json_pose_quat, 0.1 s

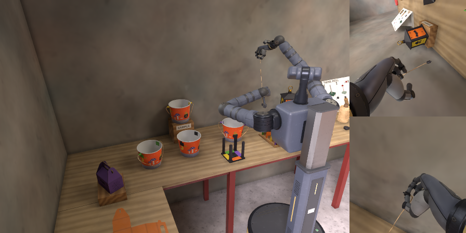R 690 -116 568, 25 23 -94, 96 8 28, 1, tips 18 34 106, 19 56 108, 7 45 63, -10 43 56, -22 42 51. L 587 -95 298, 90 1 -43, -1 100 1, 20, tips 17 -23 106, 17 -71 108, 6 -44 74, -10 -41 66, -22 -39 59. Base. Camera -1065 1021 1063, 88 -21 -43, -27 -96 -7
{"right": {"position": [0.690, -0.116, 0.568], "rotation": [0.017, 0.658, 0.733, 0.172], "gripper": 0.001, "thumb": [0.018, 0.034, 0.106], "index": [0.019, 0.056, 0.108], "middle": [0.007, 0.045, 0.063], "ring": [-0.010, 0.043, 0.056], "little": [-0.022, 0.042, 0.051]}, "left": {"position": [0.587, -0.095, 0.298], "rotation": [0.532, -0.002, 0.847, 0.006], "gripper": 0.020, "thumb": [0.017, -0.023, 0.106], "index": [0.017, -0.071, 0.108], "middle": [0.006, -0.044, 0.074], "ring": [-0.010, -0.041, 0.066], "little": [-0.022, -0.039, 0.059]}, "base": [0.000, 0.000, 0.000]}

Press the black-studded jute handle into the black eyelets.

{"right": {"position": [0.692, -0.116, 0.588], "rotation": [0.023, 0.656, 0.733, 0.177], "gripper": 0.000, "thumb": [0.019, 0.041, 0.102], "index": [0.020, 0.048, 0.103], "middle": [0.007, 0.045, 0.062], "ring": [-0.011, 0.043, 0.056]}, "left": {"position": [0.609, -0.112, 0.281], "rotation": [0.548, 0.021, 0.836, -0.015], "gripper": 0.019, "thumb": [0.016, -0.022, 0.106], "little": [-0.021, -0.039, 0.059]}, "base": [0.000, 0.000, 0.001]}
